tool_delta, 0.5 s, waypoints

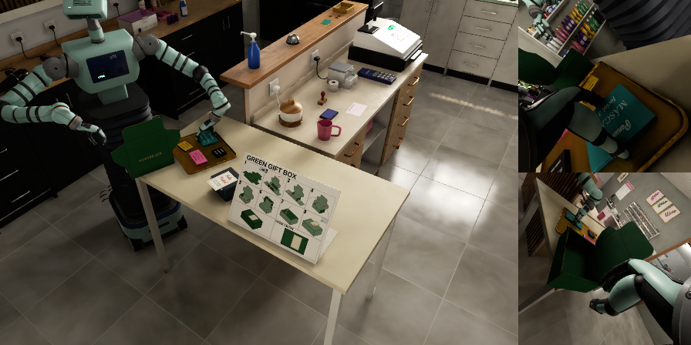R -756 1078 1479, 17 98 -9, 98 -17 -3, 26, tips 13 20 105, 18 59 105, 3 58 105. L -305 1238 1725, 0 100 0, 88 0 47, 81, tips 13 9 104, 18 -88 104, 3 -87 105. Base. Camera 2113, -1 65 76, 100 2 0

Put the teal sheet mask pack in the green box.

R500500500500500500500t500500500i500500500m500500500 L500500500500500500488t500491502i500505501m500504501 B500500500
